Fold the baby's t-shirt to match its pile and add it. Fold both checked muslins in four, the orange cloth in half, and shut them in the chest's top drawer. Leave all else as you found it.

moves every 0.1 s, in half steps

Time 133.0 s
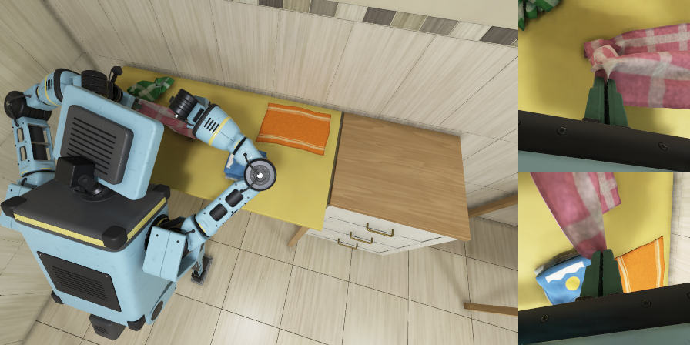C565 R449685392511590541524457587002e501659325 L375684413511591540591507459002e295659389

R489538457488500504500 L488538459489500502500
R488538456489500502500 L487536458489500502500
R487538458489500502500 L488536456489500502500
R487538458488500504500 L488538456491500503500
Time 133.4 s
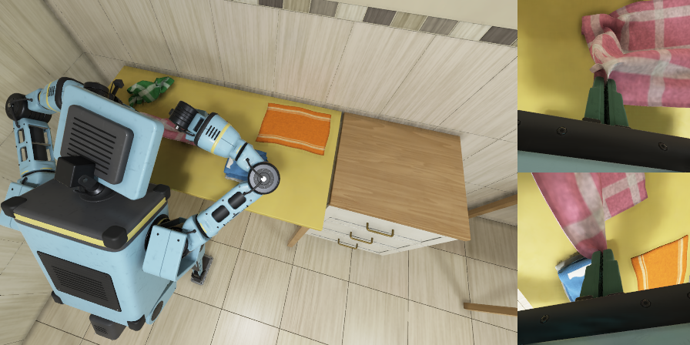C565 R447693383510594534524465590002e503662323 L372693403510594533591506458002e293662390

R488538456488500504500 L488538456490500505500e494510501
R488538456488500504500 L488538456488500504500e493508500
R489538457488500504500 L488536459486500503500e490510501
R488538459489500502500 L488536459486500503500
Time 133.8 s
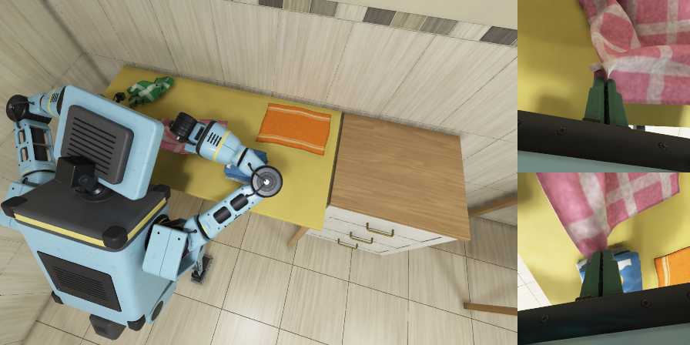C565 R444702373507597525526474593002e505666322 L370701394507597525590504458002e291664390

R487538458489500502500 L488538456488500504500
R488538456488500504500e507510493 L487538458489500502500
R488538456488500504500e508508491 L487538458489500502500
R490534460489500502500 L488534459489500502500
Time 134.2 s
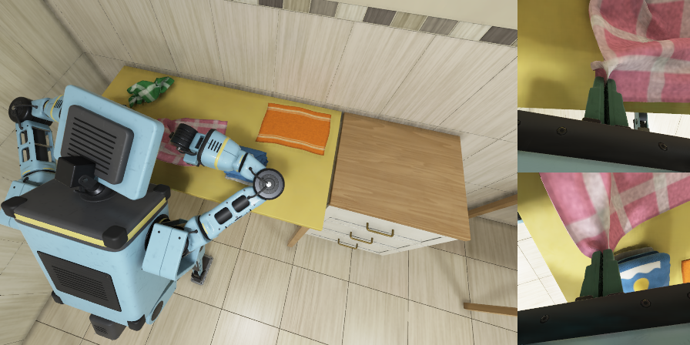C565 R442710364505598517526482595002e507668320 L367710385505599517590503457002e290668391

R494522477492500502500 L495520475493500503500
R498508492
L500502500
hold
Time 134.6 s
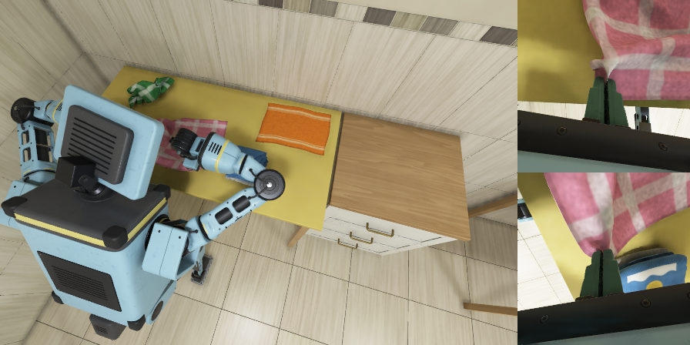C565 R441713361504599514526486595002e507669320 L366712381503599514590503457002e290669391

hold
hold
hold
hold
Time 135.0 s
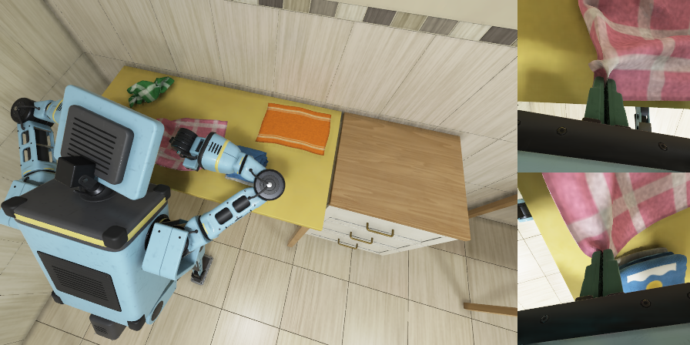C565 R441713361504599514526486595002e507669320 L366713381503599514590503457002e290669391

hold
hold
R497510491497500501500 L495514485496496500500
R494520484494500501500 L489530469493494500500
R493522481493500503500 L488536466492494502500
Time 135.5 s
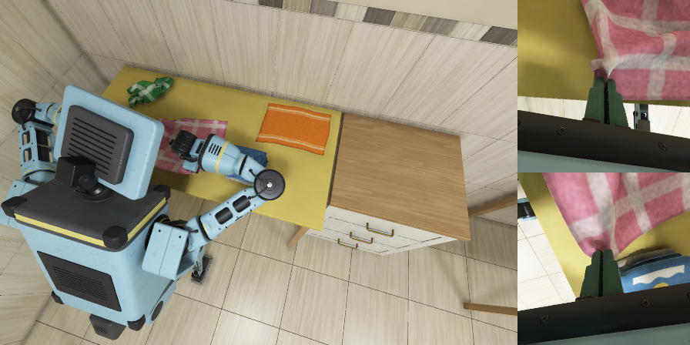C565 R440716359503599511526488596002e508670321 L365717377503599511591502460002e289671391

R495522482493500503500 L490538467492494502500
R495524482493500503500 L491540470492494502500
R495524482494500501500 L492540476492494502500
R495524485494500501500 L493542478493494500500
